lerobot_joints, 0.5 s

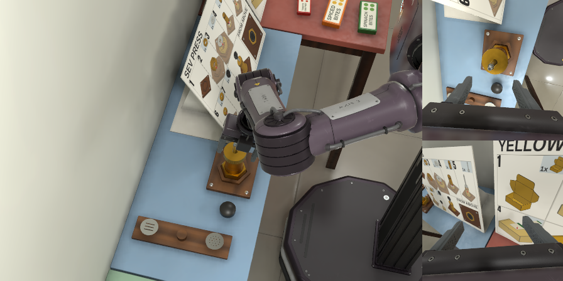R joints -12 84 -23 79 -21 39 -114, 462 -483 208, 54 54 -65, 52 -82 -25, 110. L joints 90 37 -125 108 -53 -21 -110, 433 163 165, 19 3 -98, -98 -4 -19, 75. Torso joints 915. Camera 329 955 1500, 11 -52 -85, -97 -22 1
{"right_j1.pos": -12.1, "right_j2.pos": 83.6, "right_j3.pos": -22.6, "right_j4.pos": 78.8, "right_j5.pos": -20.7, "right_j6.pos": 39.0, "right_j7.pos": -113.9, "right_grip.pos": 100, "left_j1.pos": 89.9, "left_j2.pos": 36.6, "left_j3.pos": -125.1, "left_j4.pos": 108.0, "left_j5.pos": -53.4, "left_j6.pos": -21.2, "left_j7.pos": -110.2, "left_grip.pos": 68, "t1.pos": 915.1}

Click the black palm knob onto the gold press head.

{"right_j1.pos": -12.0, "right_j2.pos": 83.6, "right_j3.pos": -22.7, "right_j4.pos": 78.7, "right_j5.pos": -20.8, "right_j6.pos": 39.1, "right_j7.pos": -114.0, "right_grip.pos": 100, "left_j1.pos": 78.7, "left_j2.pos": 45.9, "left_j3.pos": -125.0, "left_j4.pos": 111.6, "left_j5.pos": -40.1, "left_j6.pos": -44.1, "left_j7.pos": -84.4, "left_grip.pos": 65, "t1.pos": 915.1}
